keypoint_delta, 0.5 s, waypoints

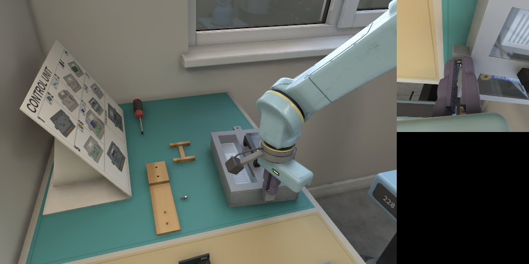R 155 427 421, 0 100 0, -54 0 84, 7. Base. Camera 495, 0 57 82, 100 -1 0

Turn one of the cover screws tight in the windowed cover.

R500501501494500503508500495 B500500500
